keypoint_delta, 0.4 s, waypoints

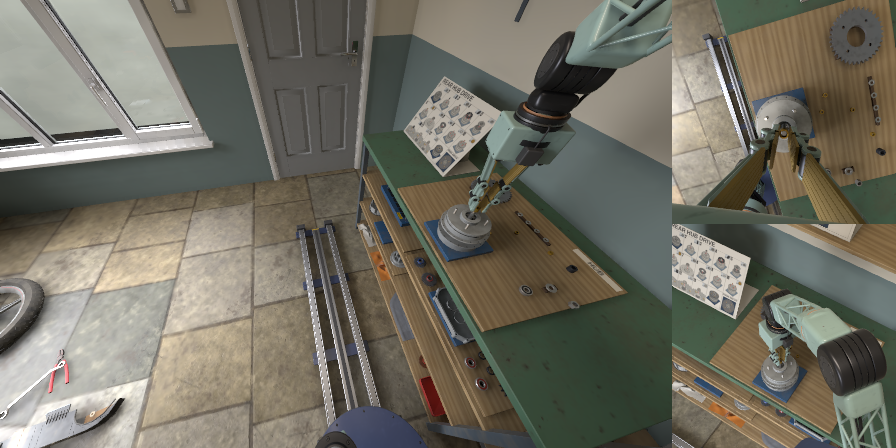R 419 461 462, 0 100 0, 98 0 -18, 18. Camera 647, 0 77 64, 100 0 0

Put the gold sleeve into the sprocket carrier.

R500532500508500499493500502
